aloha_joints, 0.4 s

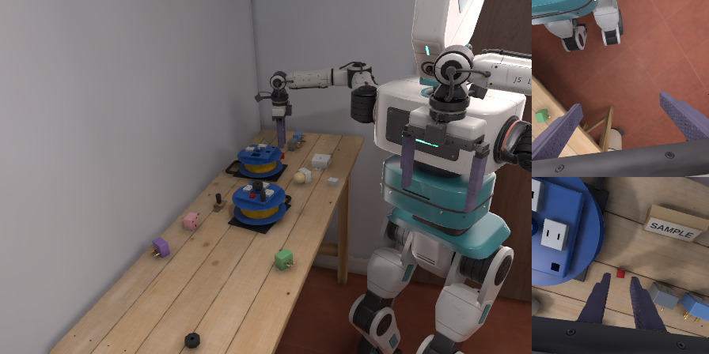R joints 90 141 -94 89 -90 86 -1, -12 -700 70, 0 0 -100, -78 -62 0, 33. L joints 140 41 -103 111 132 -96 68, 337 158 325, 0 0 -100, 0 100 0, 128. Torso joints 324. Base. Camera 1082 537 794, -55 -69 -47, -75 65 -7
[2.449, 0.708, -1.804, 1.931, 2.306, -1.681, 1.186, 1.00, 1.577, 2.467, -1.633, 1.553, -1.572, 1.509, -0.017, 0.26, 0.324, 0.000, 0.000, 0.000]

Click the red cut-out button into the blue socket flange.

[2.449, 0.706, -1.804, 1.931, 2.306, -1.681, 1.186, 1.00, 1.597, 2.460, -1.686, 1.544, -1.585, 1.468, -0.052, 0.26, 0.324, 0.000, 0.000, 0.000]
